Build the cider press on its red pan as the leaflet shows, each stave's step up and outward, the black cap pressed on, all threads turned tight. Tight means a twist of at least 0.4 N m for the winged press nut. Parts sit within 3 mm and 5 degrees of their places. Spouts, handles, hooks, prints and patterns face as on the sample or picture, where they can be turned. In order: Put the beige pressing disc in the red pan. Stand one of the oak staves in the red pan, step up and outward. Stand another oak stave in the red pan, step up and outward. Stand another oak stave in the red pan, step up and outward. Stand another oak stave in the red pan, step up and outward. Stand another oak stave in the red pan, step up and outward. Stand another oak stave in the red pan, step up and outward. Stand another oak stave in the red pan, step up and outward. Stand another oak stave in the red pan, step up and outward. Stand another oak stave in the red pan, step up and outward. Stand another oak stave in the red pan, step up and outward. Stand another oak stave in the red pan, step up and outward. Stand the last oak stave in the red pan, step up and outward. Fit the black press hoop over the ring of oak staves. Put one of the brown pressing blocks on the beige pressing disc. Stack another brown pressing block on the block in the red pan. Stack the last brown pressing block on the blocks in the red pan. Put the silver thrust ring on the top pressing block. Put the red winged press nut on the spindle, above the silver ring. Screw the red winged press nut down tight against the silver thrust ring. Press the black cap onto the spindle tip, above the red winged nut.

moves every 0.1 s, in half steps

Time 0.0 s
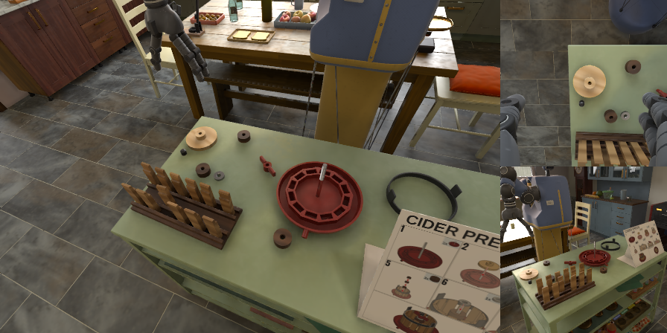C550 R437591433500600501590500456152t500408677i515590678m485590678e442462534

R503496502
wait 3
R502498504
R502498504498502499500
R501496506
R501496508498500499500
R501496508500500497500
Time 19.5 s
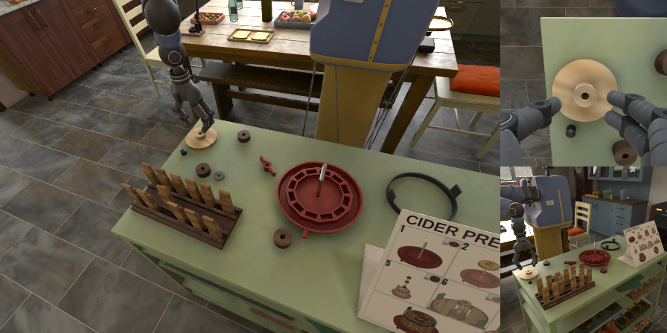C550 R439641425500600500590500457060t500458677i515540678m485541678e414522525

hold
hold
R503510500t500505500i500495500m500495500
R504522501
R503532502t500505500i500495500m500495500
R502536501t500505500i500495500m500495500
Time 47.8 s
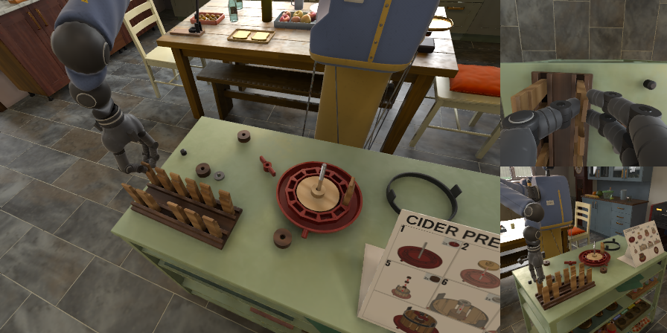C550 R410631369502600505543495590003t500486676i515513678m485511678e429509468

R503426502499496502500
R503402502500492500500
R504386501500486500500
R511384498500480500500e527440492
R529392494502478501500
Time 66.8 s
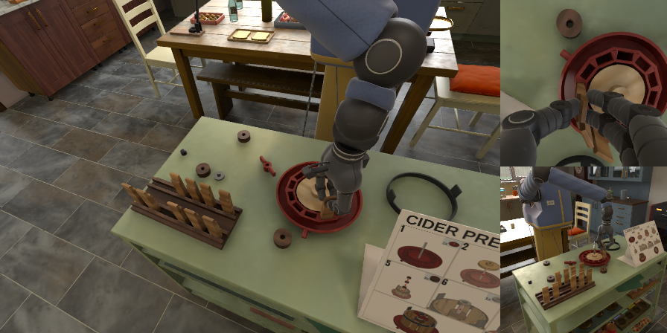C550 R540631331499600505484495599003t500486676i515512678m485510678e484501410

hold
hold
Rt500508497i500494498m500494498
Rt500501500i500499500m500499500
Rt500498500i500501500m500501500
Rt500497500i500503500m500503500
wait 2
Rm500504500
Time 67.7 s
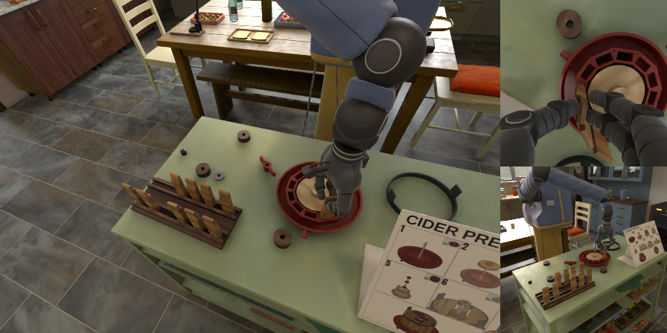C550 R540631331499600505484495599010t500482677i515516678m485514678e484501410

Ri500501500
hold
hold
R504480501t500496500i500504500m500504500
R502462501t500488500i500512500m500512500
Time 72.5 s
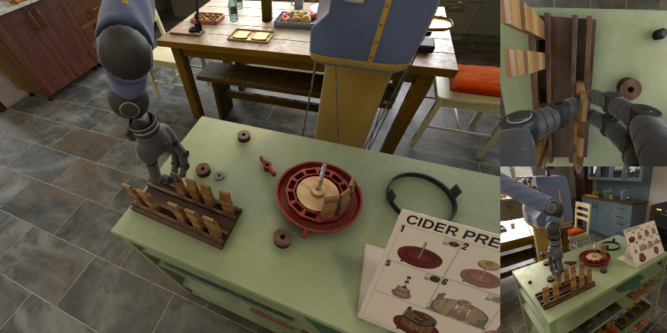C550 R436632358501600505543495590007t500484677i515513679m485513679e436506457

Rt500501500i500499499m500498499
Rt500506497i500495497m500495497
Rt500512494i500491496m500490496
Rt500516492i500487494m500487494
R503494500i500487495
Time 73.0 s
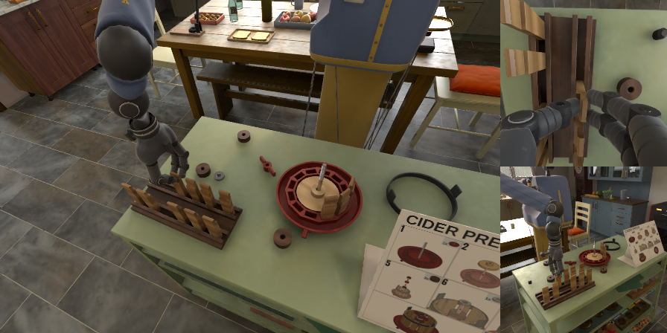C550 R436632358502600505543495590003t500486676i515512678m485511678e436506457

R503480500m500488495
R502460501
R503432502
R503410502e515456503
R504396501
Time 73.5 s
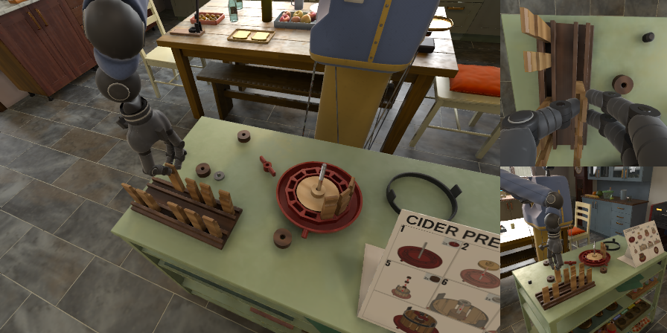C550 R435619358502600505543495590003t500486676i515511678m485511678e437499460

R507392500
R520398497
R535408493
R562430485502498501500
R585456477e533476467
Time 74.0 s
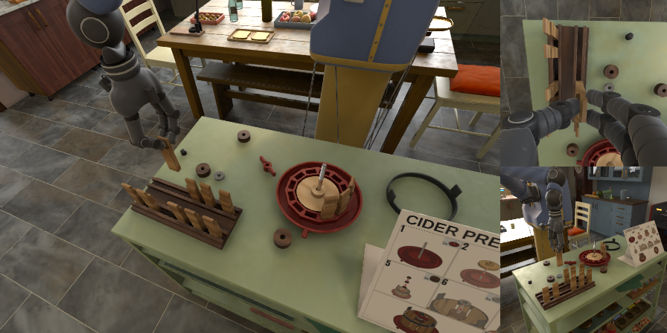C550 R443595356501600504543496590003t500486676i515511678m485511678e443487461

R599482474e532486461
R602502474e526500460
R602518477e520512458
R601524476e521516456
R601528476
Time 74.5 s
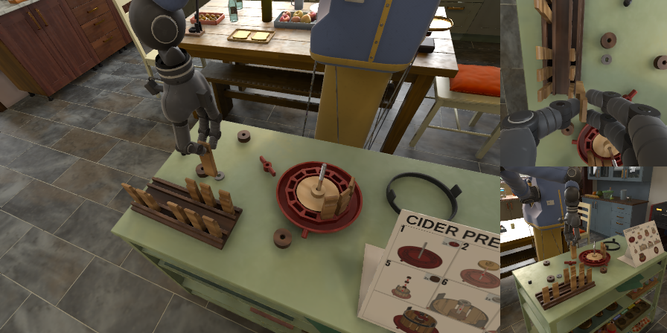C550 R469596349500600505543495590003t500486676i515511678m485511678e450485451

R601528476
R601526476
R602528477
R601528476498498499500e534518448
R598528476e538518446
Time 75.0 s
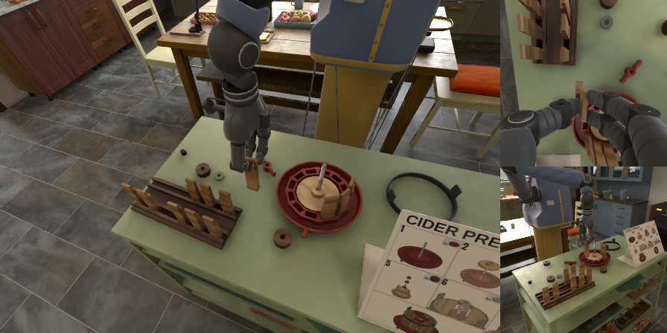C550 R496605342500600505542495591003t500486676i515511678m485511678e459489437

R601528476e541522446
R601532476
R597534478
R595536477
R583542480
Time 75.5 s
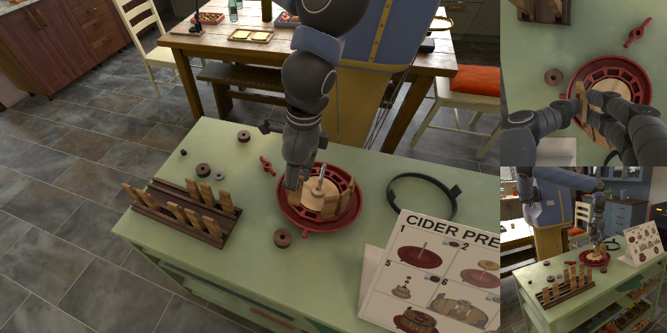C550 R522614335500600505542495591003t500486676i515511678m485511678e470496423

R565542485500498500500
R539536493e520526472
R518528498e508518486
R506514502
hold
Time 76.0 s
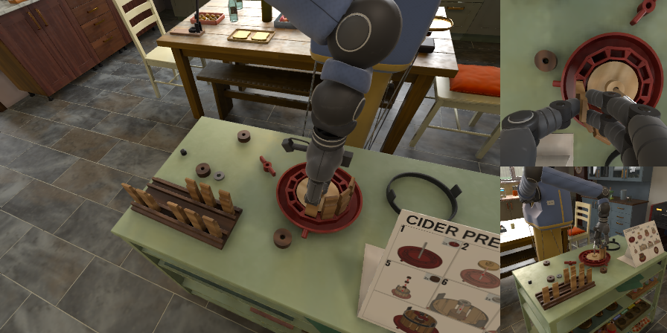C550 R531624333500600505541495591003t500486676i515511678m485511678e476501416

hold
hold
R503498500
R502500501501502498500
R500504500504502498500
R500506500
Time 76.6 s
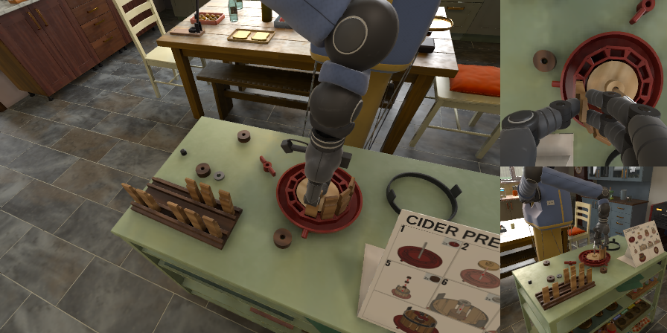C550 R531624333501600506542494591003t500486676i515511678m485511678e475502416

R503506500
R502506501500500500500
R502506501
R502506501
R503506502
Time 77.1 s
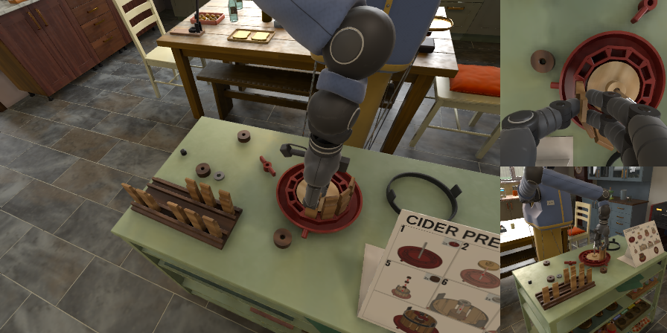C550 R531627332502600507542493591003t500486676i515511678m485511678e475503415

R503508502
R502508501
R502508501
R503506502
R503506502
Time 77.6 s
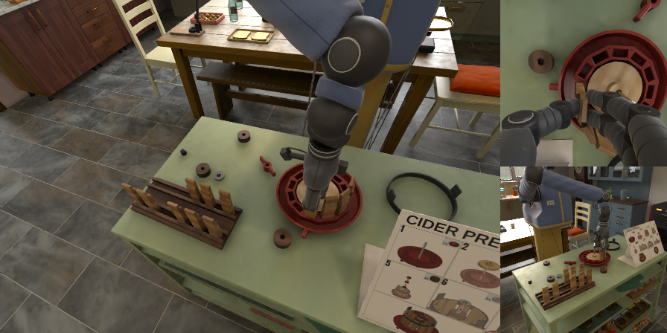C550 R531630333502600507542493591003t500486676i515511678m485511678e475505415

R503506500
R503504500
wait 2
Rt500508497i500494498m500494498
R502498501t500500501i500499500m500499500
Rt500499500i500501500m500501500
Rt500498500i500503500m500503500
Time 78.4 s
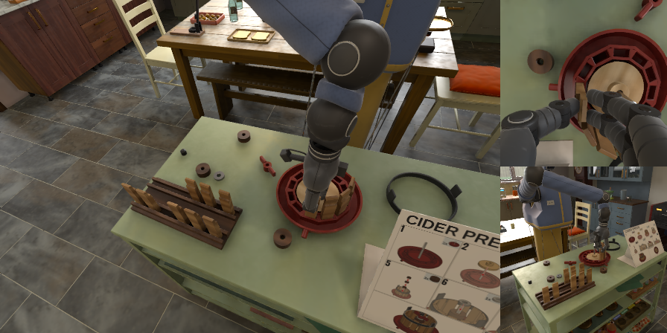C550 R531631333502600507542493591006t500484676i515513678m485513678e475506414

Rt500498499
hold
Ri500502500m500502500
Ri500502500m500502500
Rt500500501i500502500m500502500
hold
Rt500499501
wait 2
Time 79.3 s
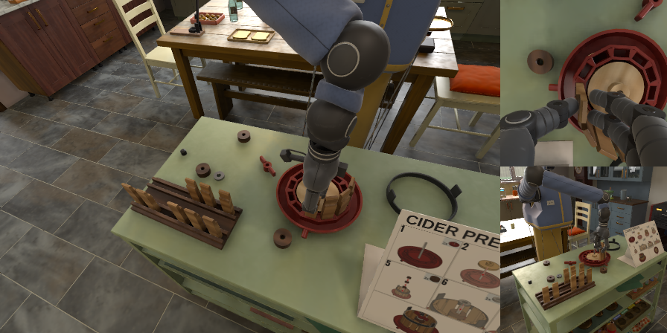C550 R531631333502600507542493591013t500482677i515517678m485517678e475506414

R503480502t500492500i500508500m500508500
R500462503t500488500i500512500m500512500
R487452505
R466452510
R438460515e469476534
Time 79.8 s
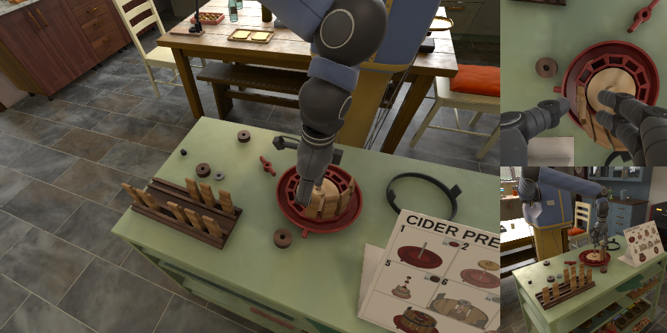C550 R525621334502600506542493591036t500470677i515528678m485528678e473501418

R413472522e456480545
R401484526500500500500
R398488526
R397492525
R399494524499502502500e457500543
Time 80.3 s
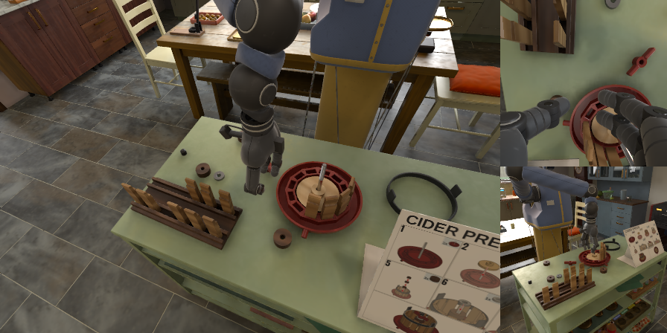C550 R497618340502600506542493591036t500470677i515529678m485529678e459497432

R398494526e460498543
R398494526e463500542
R399496524
R398498526
R399498524
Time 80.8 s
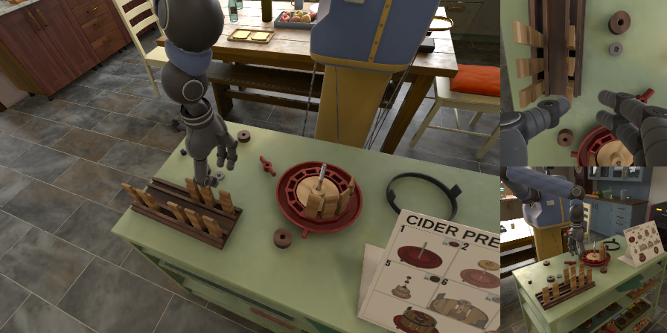C550 R469617347502600506542494590036t500470677i515529678m485529678e448497445

R399502524
R411508522499502502500e477510525
R423516522
R451518514
R475518507
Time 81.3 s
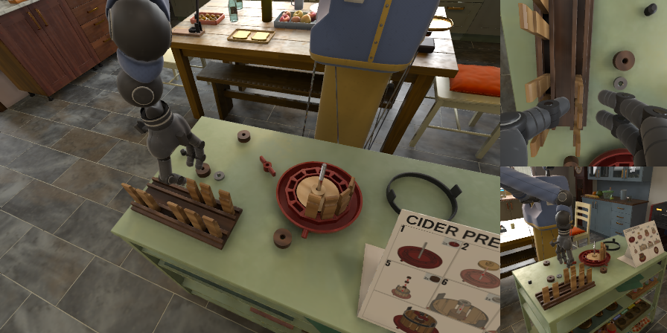C550 R449622352503600505543494590036t500470677i515529678m485529678e442500452

R493510503
hold
R504498501499500502500
hold
Rt500505500i500496500m500496500
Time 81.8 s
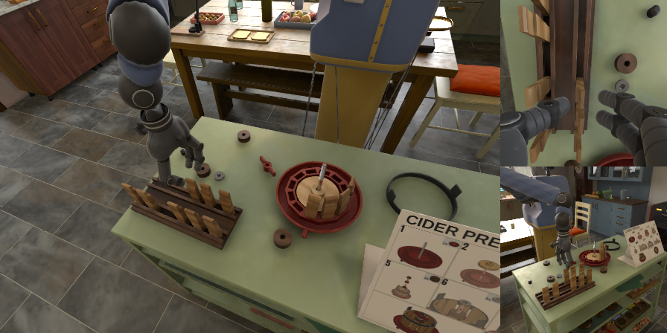C550 R448623352502600505543495590036t500470677i515529678m485528678e441501453

R504508501i500495500m500495500
R504520501500498500500t500505500i500495500m500495500
R502528501t500505500i500495500m500495500
R502532501t500505500i500495500m500495500
R503528500499500502500t500505500i500495500m500495500
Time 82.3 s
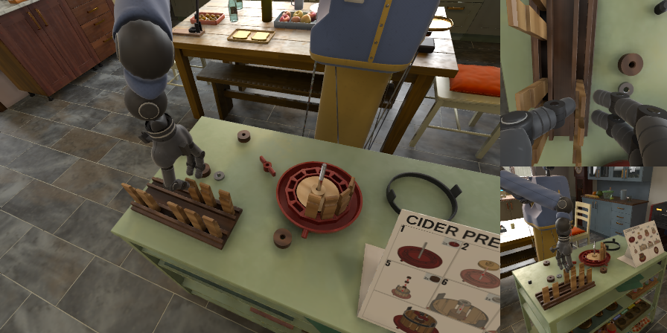C550 R448630352502600505542494590020t500478677i515521678m485521678e440504451

R503520500t500505500i500495500m500495500
R503508502t500505500i500495500m500495500
R503500502t500505500i500495500m500495500
Rt500505500i500495500m500495500
Rt500505500i500495500m500495500
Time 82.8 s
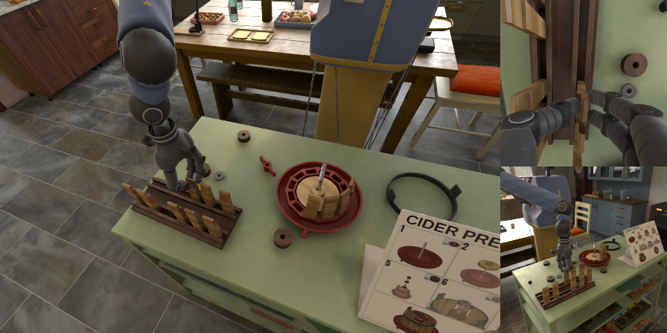C550 R448632352501600505542495590007t500485677i515514678m485514678e440506451

Rt500501500i500494500m500494500
Rt500506497i500495498m500496498
Rt500512494i500492496m500492496
Rt500518491i500489494m500489494
R503494502t500517492
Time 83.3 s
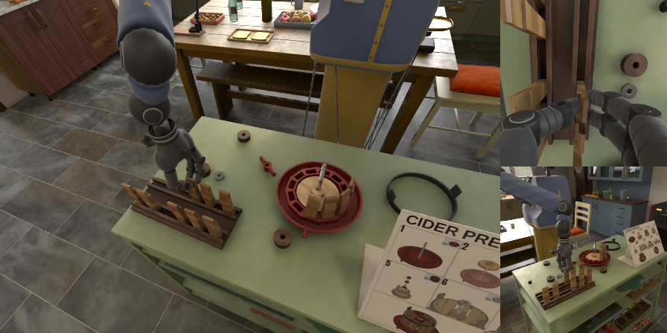C550 R448633352501600505542495590003t500487676i515512678m485512678e440506451

R503478502i500488495m500488495
R503460500
R504432501500502500500e512468501
R503410502502506501500e515456506
R504394501500510500500e515452510
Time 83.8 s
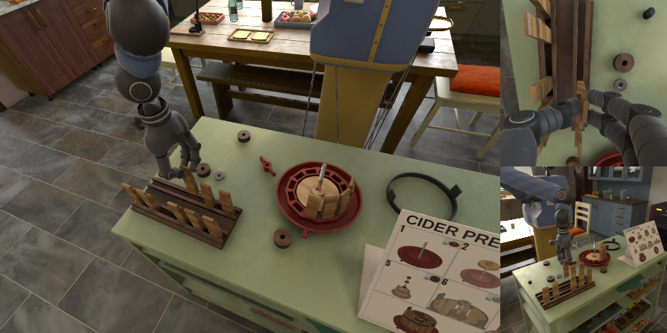C550 R448617352501600505545495589003t500487676i515512678m485512678e441498453

R507392500500512500500
R518396498502514501500
R538410495502516501500
R567436489500516500500e526472484
R588464486500516500500e537464475
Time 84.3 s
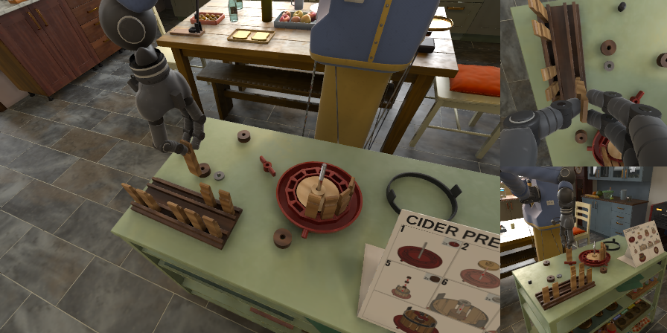C550 R458595350502600504557496582003t500487676i515512678m485512678e446486455

R599494484501514498500e536478467
R605514483501514498500e525502461
R605528483500516500500e517522458
R601534486500516500500e516528457
R599536484500514500500e517530456
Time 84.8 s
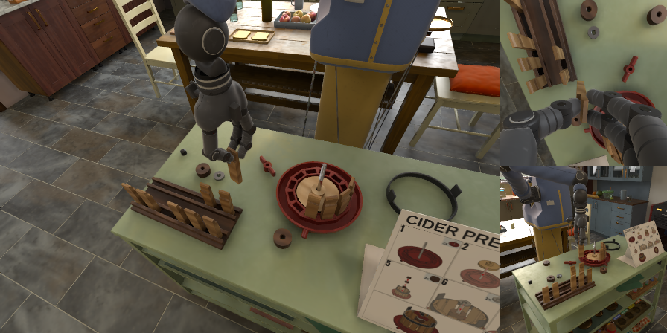C550 R485601345502600504568496573003t500487676i515512678m485512678e454485446

R599536484498514499500e520528455
R601538486500516497500
R601538486498516499500
R596542485500514500500
R594546485500514500500
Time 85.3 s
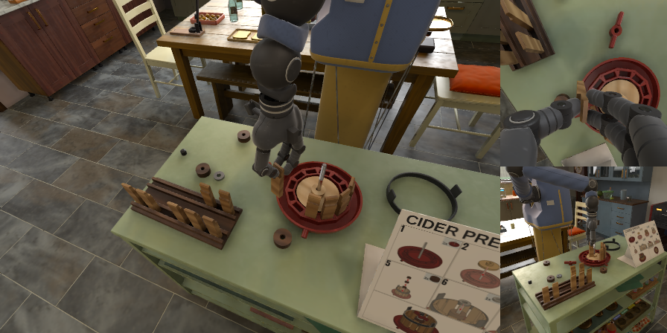C550 R512612341502600504578496563003t500487676i515512678m485512678e461493433

R582548487498514499500e529536452
R566548490498512499500
R540538496498508499500
R517530500
R504514501
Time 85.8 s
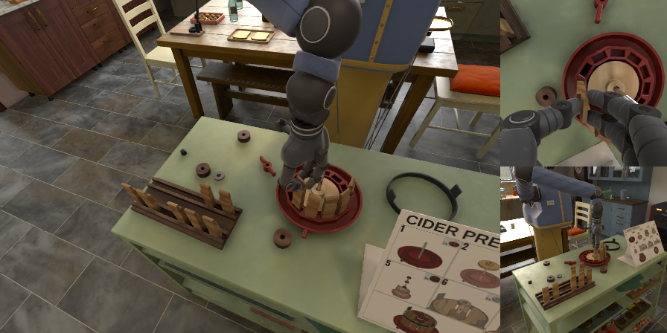C550 R523624339502600503583497556003t500487676i515512678m485512678e466501424

hold
hold
R504496501
hold
R502500501501498498500
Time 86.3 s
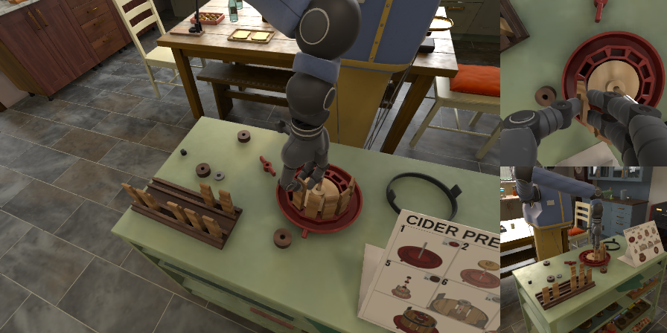C550 R523624339502600503582496557003t500487676i515512678m485512678e466501424

R502504501500496497500
R502506501
R503506502
R503506502
R503506500
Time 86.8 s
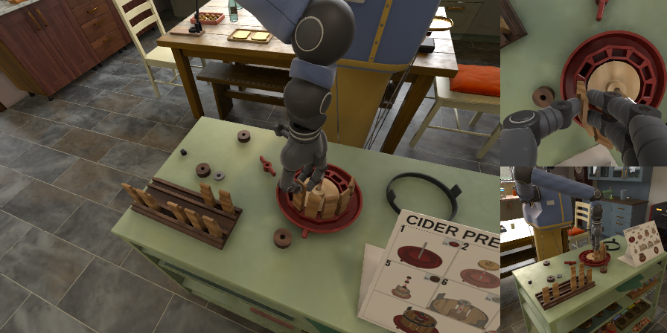C550 R523626339504600503581495558003t500487676i515512678m485512678e465503424

R503506500
R502508501
R502506501
R502506501
R503506502
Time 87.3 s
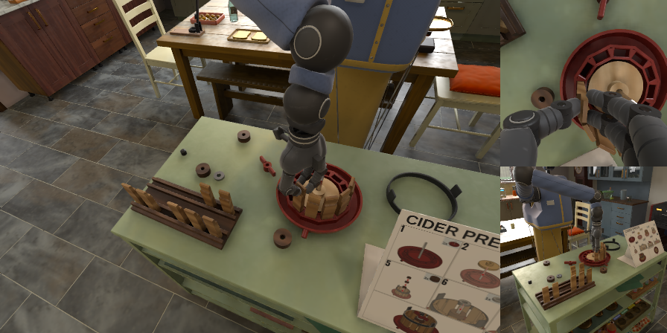C550 R523629339504600503581495558003t500487676i515512678m485512678e464504423

R503508502
R504506501
R503506500
hold
R503500502
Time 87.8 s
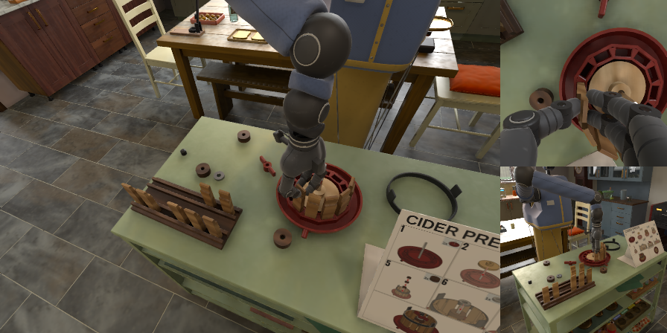C550 R523631339504600503581495558003t500487676i515512678m485512678e464506423

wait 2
Rt500512495i500491496m500491496
Rt500504499i500497499m500497499
R502496501t500499500i500501500m500501500
Rt500498500i500502500m500502500
Rt500497500i500503500m500503500
